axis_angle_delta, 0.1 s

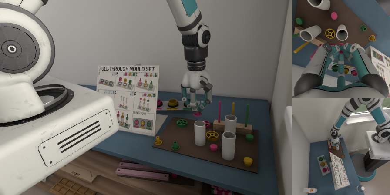R 536 -59 145, 0 0 -100, 8 100 0, 9, tips 0 -13 146, 11 -4 146, 7 10 146, -8 10 145, -12 -4 146. Base. Camera -2 -375 495, 61 67 -42, 68 -72 -13

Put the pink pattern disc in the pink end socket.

position: 4.5 2.8 -0.4; rotation: 0.04 -0.03 1.00 4.3; gripper: 0.0; thumb: 0.0 0.6 -0.3; index: -0.8 0.3 -0.5; middle: -0.5 -0.7 -0.5; ring: 0.6 -0.7 -0.5; little: 0.8 0.2 -0.5
base: 0.0 0.0 0.0
